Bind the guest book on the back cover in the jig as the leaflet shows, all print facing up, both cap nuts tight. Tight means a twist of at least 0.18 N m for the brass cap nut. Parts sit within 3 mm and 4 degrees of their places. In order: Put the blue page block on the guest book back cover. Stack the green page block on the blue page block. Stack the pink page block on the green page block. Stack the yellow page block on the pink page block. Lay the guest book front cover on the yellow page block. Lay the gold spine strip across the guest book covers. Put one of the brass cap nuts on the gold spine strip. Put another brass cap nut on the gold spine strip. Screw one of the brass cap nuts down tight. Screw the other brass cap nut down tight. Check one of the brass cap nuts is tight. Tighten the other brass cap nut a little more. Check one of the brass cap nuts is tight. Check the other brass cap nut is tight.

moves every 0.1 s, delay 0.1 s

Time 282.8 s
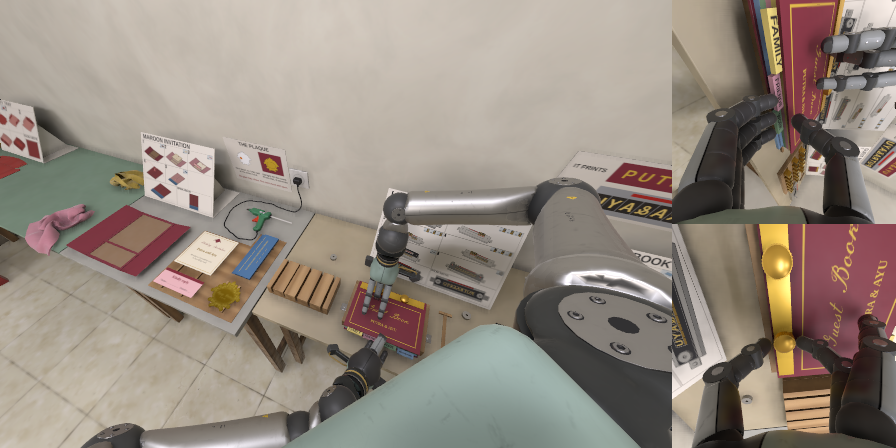C547 R539669343499600495464495407028t500476644i523590639m500522646r477593637e605571330 L534672303549558565534418547016t500518644i523484646m500484647r477484646e420626246 E474546

Rt500505500m500501500
Rt500501499m500497499
R500499499500501500500t500511496i500497502m500481493r500499501
Rt500520491i500494505m500467484r500495504
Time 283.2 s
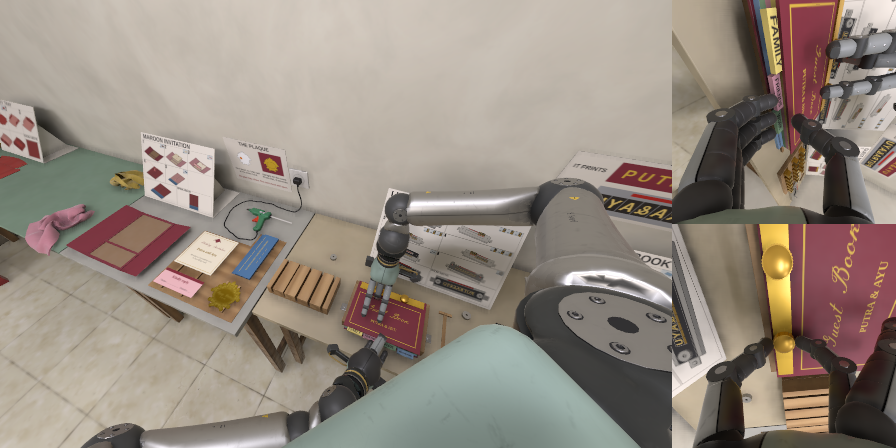C547 R539669343498600496465495407024t500479645i523602629m500520647r477602630e606571329 L534672303549558565534418547016t500518644i523484646m500484647r477484646e420626246 E474546

Rt500526488i500494505m500461478r500492506
Ri500494505r500493506
R500499499500501500500t500526488i500494505r500494505
R500499499500503500500i500493505r500493505
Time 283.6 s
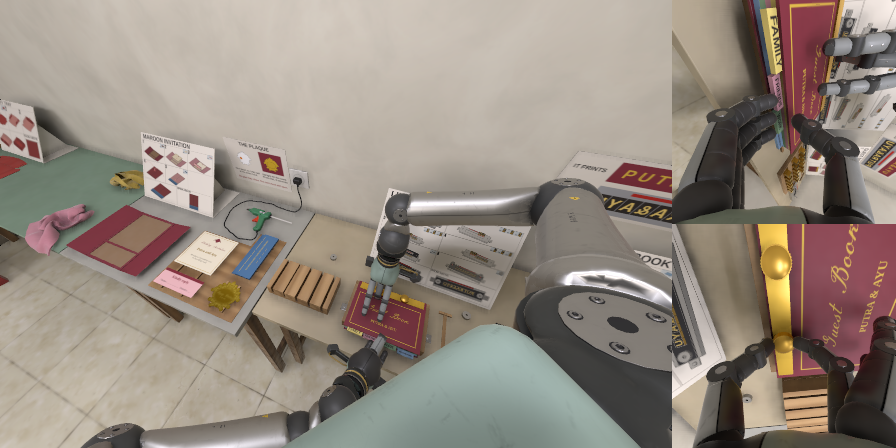C547 R539669343498600495464495407019t500481644i523596634m500517646r477596635e606571329 L534672303549558565534418547016t500518644i523484646m500484647r477484646e420626246 E474546

R500498499500506500500i500493504r500494504
R500498499500509500500i500493504
R500499499500510500500i500493504r500496502 Li500508498
R500499499500510500500i500493504r500495503
